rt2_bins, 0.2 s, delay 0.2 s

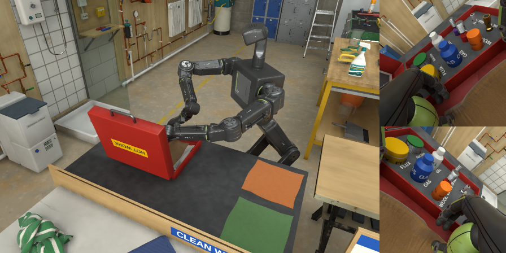R 501 -18 66, 3 4 -100, 79 -62 -1, 24, tips 15 27 124, 24 66 126, 7 66 125, -10 40 66, -22 39 59. L 632 116 70, -7 -5 -100, -61 79 0, 25, tips 15 -27 125, 23 -67 126, 6 -67 125, -10 -40 66, -21 -39 59. Base. Camera 819 1228 996, -26 -79 -56, -95 31 1

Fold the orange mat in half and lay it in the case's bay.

0 123 128 147 128 128 133 192 128 128 128 128 128 128 128 128 128 128 128 128 128 128 128 121 129 147 128 128 133 190 128 128 128 128 128 128 128 128 128 128 128 128 128 128 128 128 128 128
